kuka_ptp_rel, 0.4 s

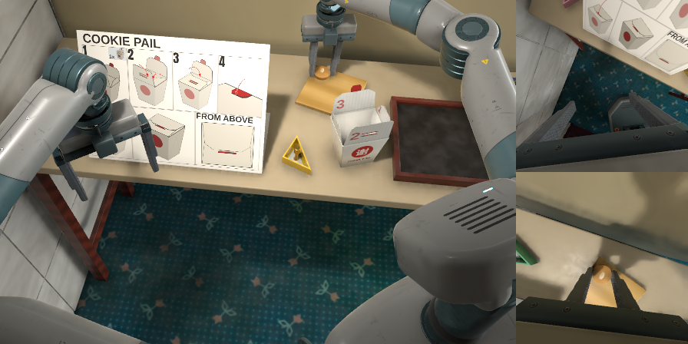R joints 97 28 -107 52 -76 83 -134, 788 -315 27, 0 1 -100, -42 -91 -1, 44. L joints 115 48 -96 102 109 -98 55, 576 284 203, 0 0 -100, 0 -100 0, 128. Torso joints 544. Base. Camera -8 291 973, 51 -26 -82, -46 -89 0

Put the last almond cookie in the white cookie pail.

R: PTP_REL {A1 3.65, A2 0.27, A3 0.84, A4 0.50, A5 0.76, A6 3.91, A7 0.30}
R: GRIP(41.3)
L: PTP_REL {A1 0.02, A2 0.04, A3 0.01, A4 0.07, A5 0.00, A6 0.00, A7 0.03}
